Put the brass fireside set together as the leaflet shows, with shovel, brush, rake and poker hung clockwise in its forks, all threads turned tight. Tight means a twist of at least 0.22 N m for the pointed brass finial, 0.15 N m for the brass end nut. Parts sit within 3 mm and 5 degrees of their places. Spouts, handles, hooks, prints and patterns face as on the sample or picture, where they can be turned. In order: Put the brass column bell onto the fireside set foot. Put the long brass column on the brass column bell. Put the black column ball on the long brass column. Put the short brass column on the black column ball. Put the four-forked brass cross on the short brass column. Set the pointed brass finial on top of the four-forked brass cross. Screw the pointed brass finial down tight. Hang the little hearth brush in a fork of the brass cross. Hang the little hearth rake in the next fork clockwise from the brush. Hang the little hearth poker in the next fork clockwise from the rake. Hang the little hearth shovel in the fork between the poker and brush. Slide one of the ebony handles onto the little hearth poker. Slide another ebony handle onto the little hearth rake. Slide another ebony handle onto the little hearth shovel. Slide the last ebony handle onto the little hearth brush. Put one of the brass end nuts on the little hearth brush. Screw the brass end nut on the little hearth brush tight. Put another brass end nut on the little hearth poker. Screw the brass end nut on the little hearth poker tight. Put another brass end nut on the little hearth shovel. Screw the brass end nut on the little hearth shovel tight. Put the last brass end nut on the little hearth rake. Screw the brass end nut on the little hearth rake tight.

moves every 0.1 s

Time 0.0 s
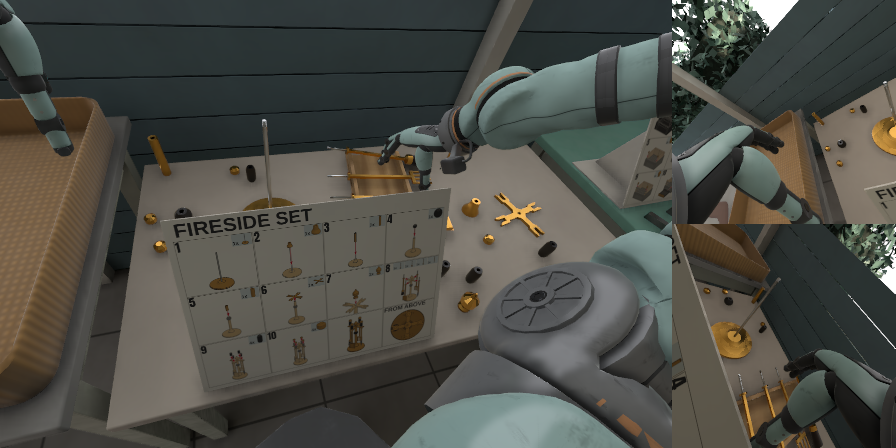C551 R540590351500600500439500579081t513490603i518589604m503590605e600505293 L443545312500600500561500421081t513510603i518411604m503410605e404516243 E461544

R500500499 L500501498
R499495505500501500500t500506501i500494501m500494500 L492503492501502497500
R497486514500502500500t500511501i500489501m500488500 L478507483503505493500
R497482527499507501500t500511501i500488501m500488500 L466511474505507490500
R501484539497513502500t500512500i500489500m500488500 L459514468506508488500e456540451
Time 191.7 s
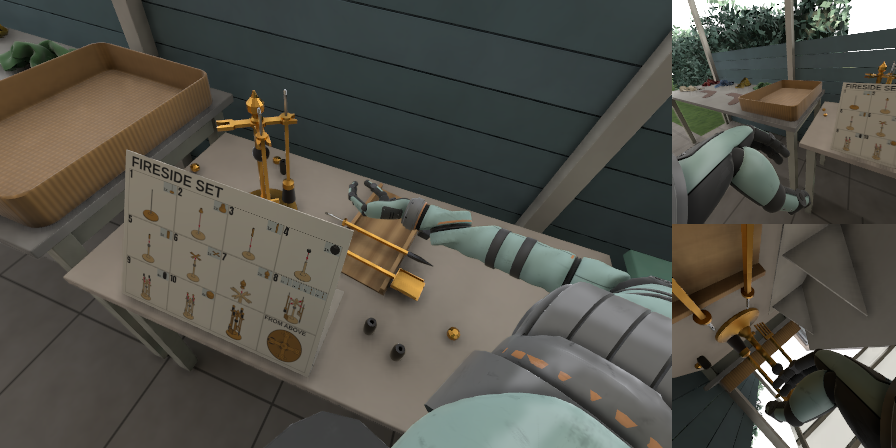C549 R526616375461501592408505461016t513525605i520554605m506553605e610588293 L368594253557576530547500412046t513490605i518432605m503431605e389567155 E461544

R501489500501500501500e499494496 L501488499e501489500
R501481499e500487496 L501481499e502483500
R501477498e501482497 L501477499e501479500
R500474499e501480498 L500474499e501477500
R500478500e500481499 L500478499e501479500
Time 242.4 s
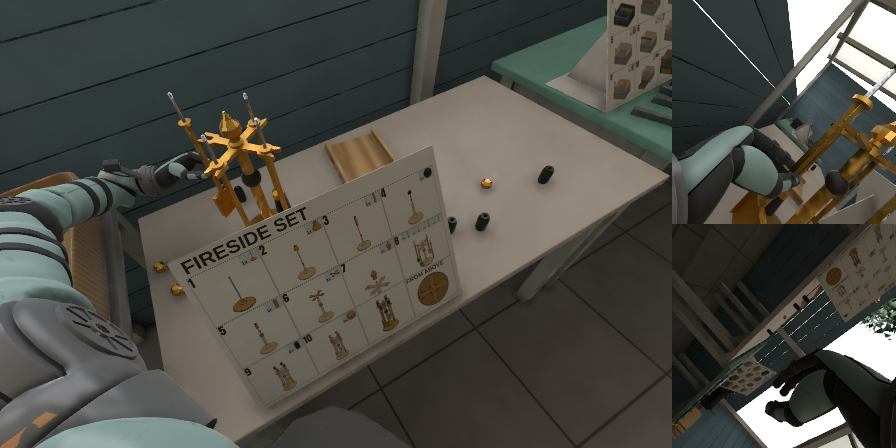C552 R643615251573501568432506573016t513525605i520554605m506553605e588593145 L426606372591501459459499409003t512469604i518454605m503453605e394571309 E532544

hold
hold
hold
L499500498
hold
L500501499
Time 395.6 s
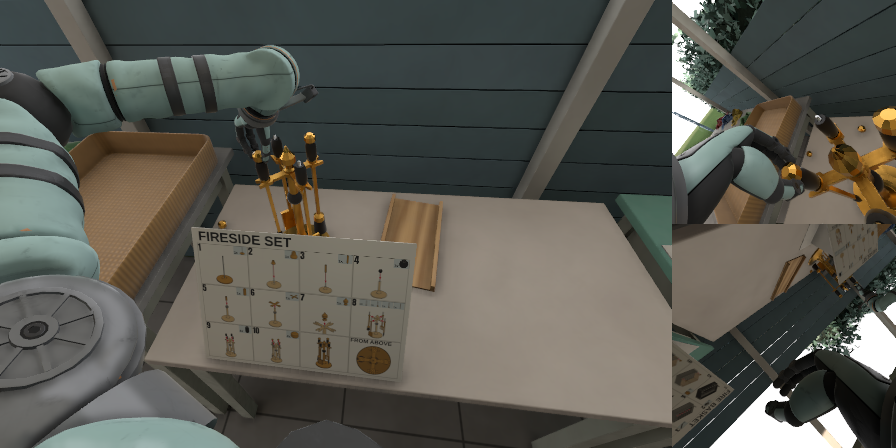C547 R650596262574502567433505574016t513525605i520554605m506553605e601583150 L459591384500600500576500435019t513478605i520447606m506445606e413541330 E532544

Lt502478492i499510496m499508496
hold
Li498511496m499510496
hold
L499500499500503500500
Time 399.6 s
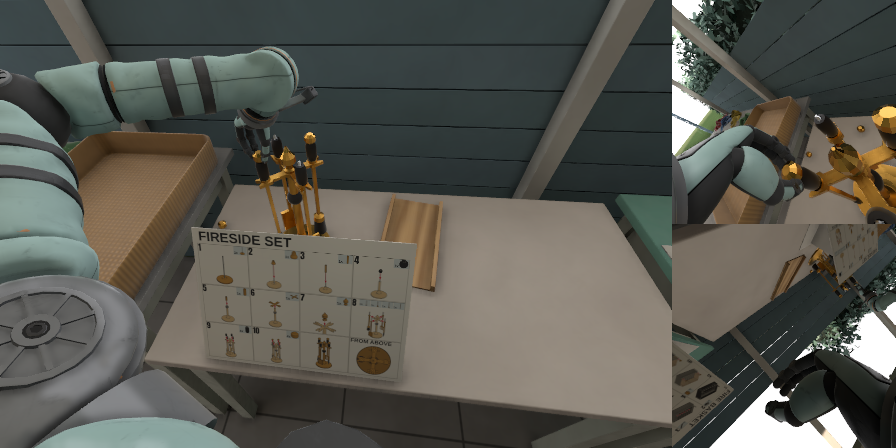C547 R650596262574501567433505574016t513525605i520554605m506553605e601583150 L459592384500600500575500434018t513476604i520446605m506446605e413541330 E532544

Li498509497m499508496
Li498511497
Lm500509497
hold
L499500499500502500500m500508497
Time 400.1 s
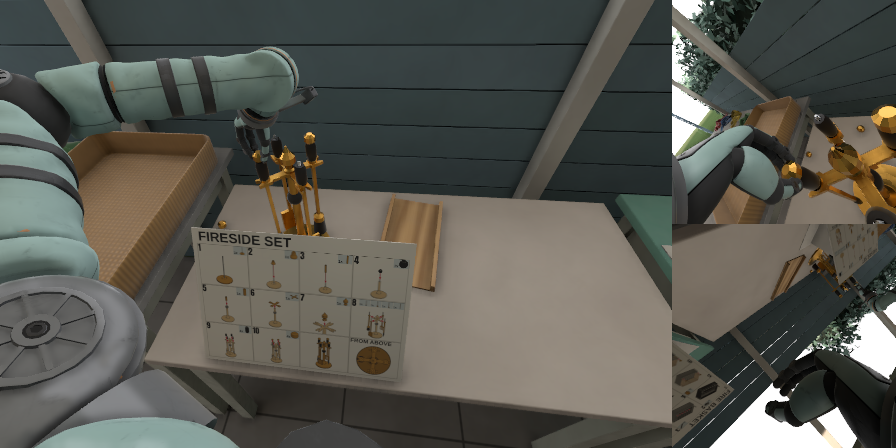C547 R650596262574502567433505574016t513525605i520554605m506553605e601583150 L459592384500600500575500434016t512475604i520446606m505447605e413541330 E532544

L500500499500511500500
L500500500500523499500
L499501500500537499500
L499501499500546499500
L500501499500550499500
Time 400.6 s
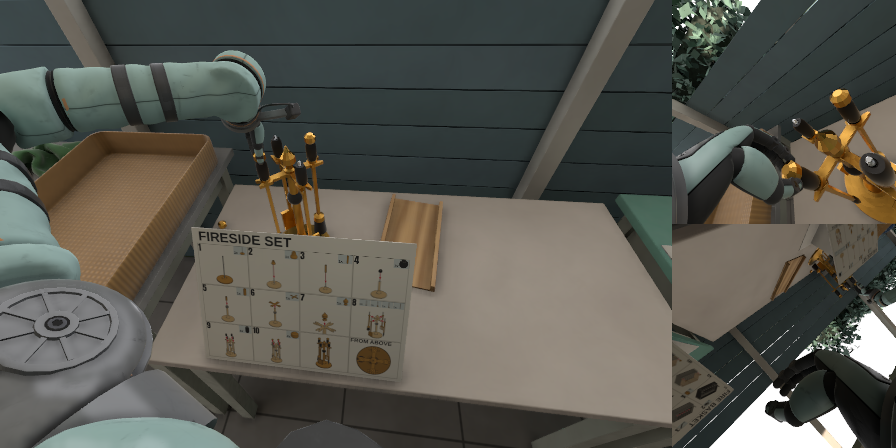C547 R650596262574501567433505574016t513525605i520554605m506553605e601583150 L459592384500600499524499403016t513475604i520446606m505447605e403539323 E532544

L500501499500552499500
L500501499500552500500
L500501499500551500500
L500501500500550499500
L499501501500549498500
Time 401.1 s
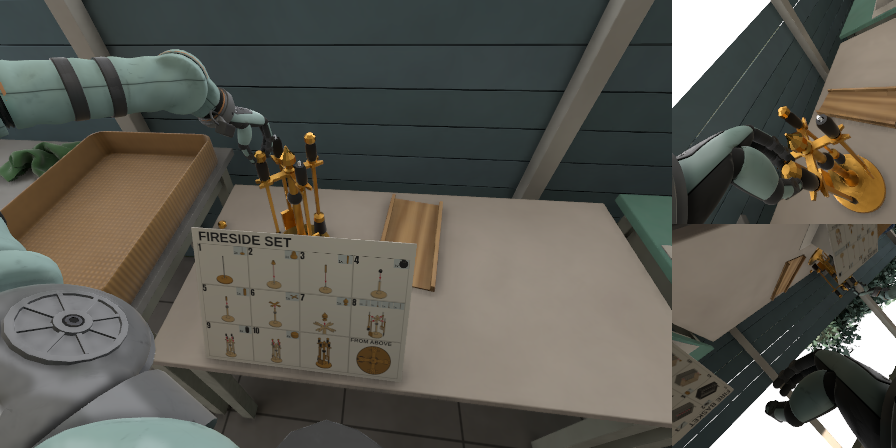C547 R650596262574501567433505574016t513525605i520554605m506553605e601583150 L459592384499600499441499419016t512475604i520446606m505447605e396533313 E532544

L499501501501550499500
L500500500501550499500t501485496i499508498m500506498
L501500500500541499500t500495499i500503499m500502499e512515517
L501500500500530500500t500501500i500499500m500499500
L501500499501516501500t500501500
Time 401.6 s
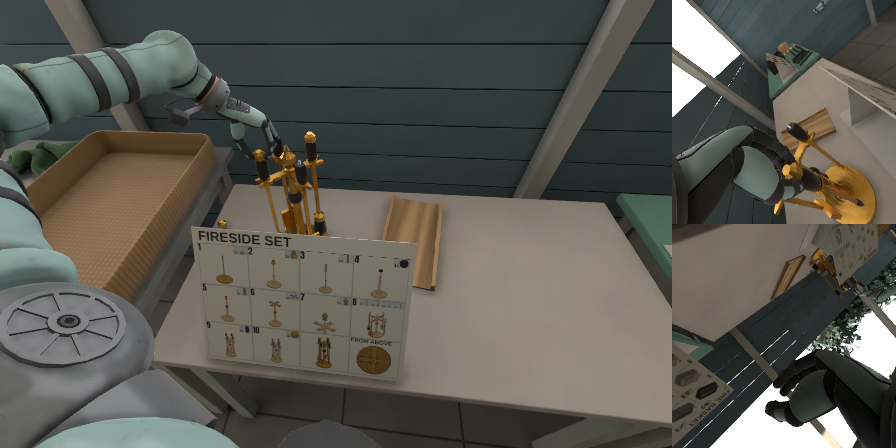C547 R650596261574502567433505574016t513525605i520554605m506553605e601583150 L459591384500600500401500487019t513477605i520445606m505446605e401539320 E532544

L500501499500503500500t500501500i500498500m500498500
L500501498500491500500t500502500i500498500m500497500
L499501498500479501500t500505500i500494500m500494500
L499501499500465501500t500507500i500494500m500493500
L500501499500455500500t500505500
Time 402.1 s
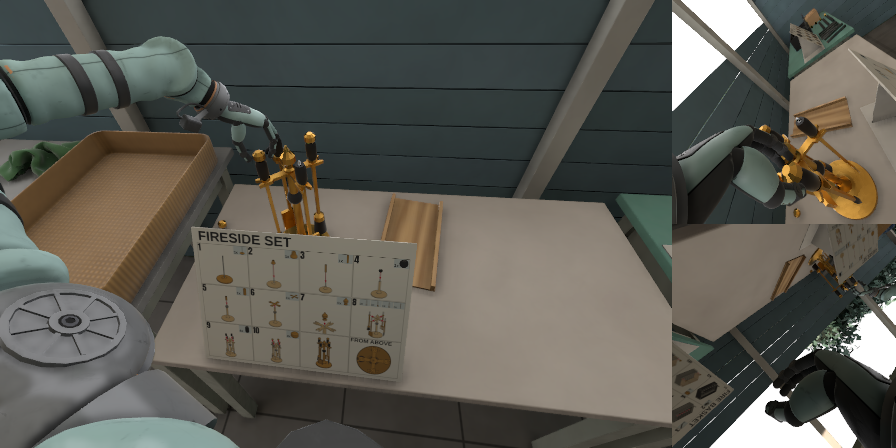C547 R650596261574501567433505574016t513525605i520554605m506553605e601583150 L459592384499600500413499451032t513483605i520439606m505439605e398536317 E532544

L500500499500452500500t500502500
L500500498500453500500
L500501499500452500500
L500501500501450500500
L499500501501450500500
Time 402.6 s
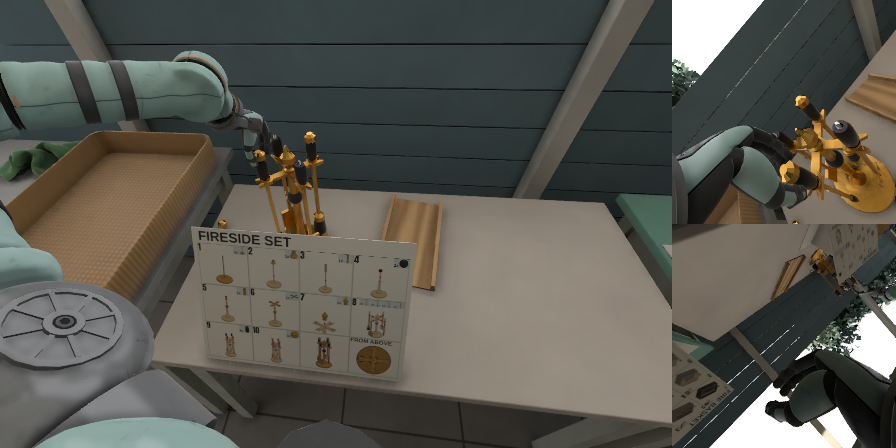C547 R650596261574501567433505574016t513525605i520554605m506553605e601583150 L459592383500600499486499401034t513484605i520438606m505438605e397533315 E532544

L499499501501449500500t500496500i500504500m500502500
L499500501501449500500t500494500i500507500m500505500
L499501500500451501500t500494500
L500501500500460501500t500495500i500507500m500505500
L500500500500471501500t500495500i500507500m500505500
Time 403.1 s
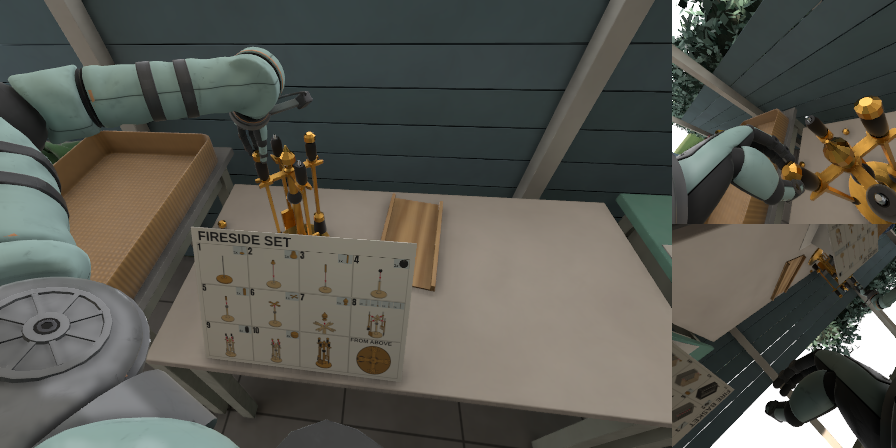C547 R649596261574502567433505574016t513525605i520554605m506553605e601583150 L459591384501600500564500423021t513478605i520445606m505443605e408540327 E532544

L499501499500483501500t500495500i500507499m500505500
Lt500499500i500503499m501500500
Lt501492497i499505498m500502498
Lt502483494i498508497m500506497
Lt503478492i498511496m499509496
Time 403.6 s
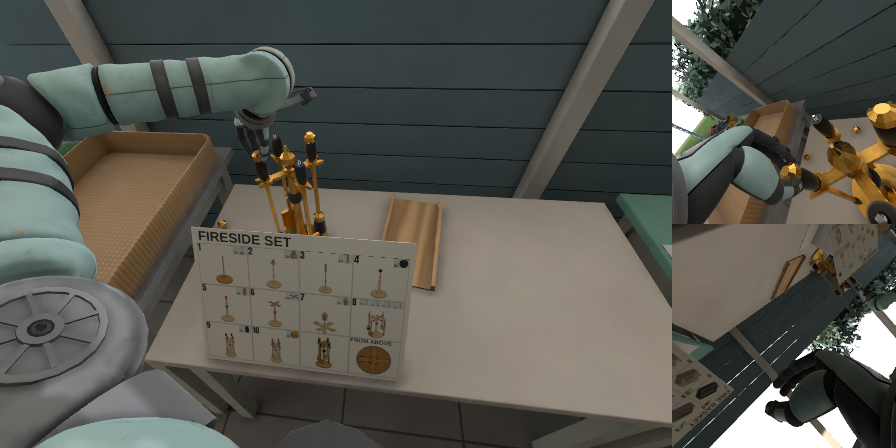C547 R650596261574501567433505574016t513525605i520554605m506553605e601583150 L459591384500600500572500430017t512476604i521448606m505445605e411541329 E532544

Lt502480493
L500500499i498512496m500509497
hold
L500500499499508500500t502483494i497511496m500508497
L500500499499519500500t502487496i497508497m500506498
